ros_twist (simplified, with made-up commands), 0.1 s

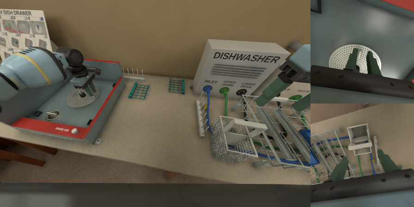R 366 -304 309, 1 1 -100, 17 99 1, 74. L 635 366 85, -1 1 -100, -99 13 1, 23. Base. Camera 201 1 500, 65 0 -76, 0 -100 0

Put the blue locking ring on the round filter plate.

right_twist: {linear: {x: 0.000, y: 0.000, z: 0.000}, angular: {x: 0.00, y: 0.00, z: 0.00}}
right_gripper: {position: 0.074}
left_twist: {linear: {x: -0.070, y: -0.210, z: 0.105}, angular: {x: -0.01, y: 0.00, z: 0.38}}
left_gripper: {position: 0.028}
cmd_vel: {linear: {x: 0.000, y: 0.000}, angular: {z: 0.00}}
